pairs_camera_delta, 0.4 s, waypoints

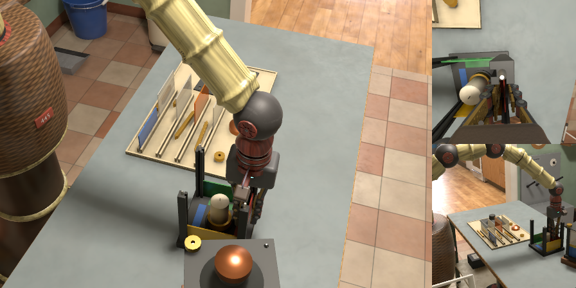R 65 146 984, -1 70 72, 97 19 -17, 17. Base. Camera 881, 2 -69 -72

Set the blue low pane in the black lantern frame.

position x=+0 y=-19 z=-20 | base forward=+0 left=+0 turn_left=+0.0
